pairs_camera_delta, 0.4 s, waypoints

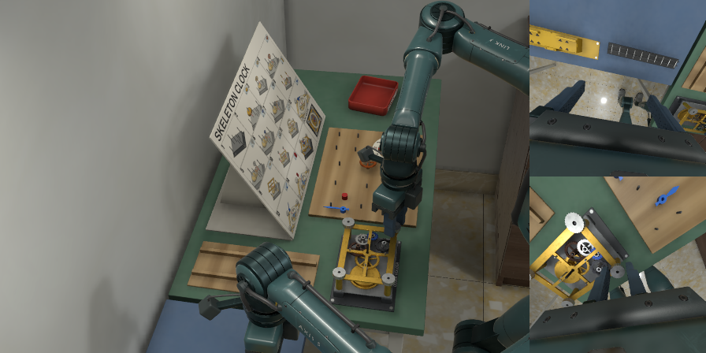R 257 95 1440, 7 73 68, 60 -58 56, 29. L 13 279 1123, 6 73 68, 22 -67 70, 110. Base. Camera 1139, -7 -73 -68

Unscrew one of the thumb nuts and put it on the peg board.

R: position x=+0 y=+0 z=+0 rotation rx=-2.6 ry=-28.4 rz=-26.3 grip=-29 | L: position x=+0 y=+0 z=+0 | base forward=+0 left=+0 turn_left=+0.0
